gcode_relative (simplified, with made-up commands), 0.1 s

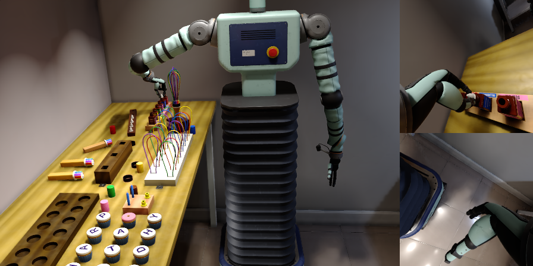R 55 -335 555, -67 24 -70, 64 -27 -72, 81, tips 13 -10 103, 18 89 104, 3 90 105. L 352 508 917, 4 -5 -100, -69 73 -6, 4, tips 12 -28 104, 14 -50 105, 6 -38 53. Base. Camera -1852 30 1588, 92 12 -37, 10 -99 -6

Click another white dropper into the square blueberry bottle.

T2 G91 G1 X-0.7 Y0.5 Z7.5 A0.0 B0.0 C0.0 S6.1
T2 M100 (index) 0.2 -1.7 -0.1
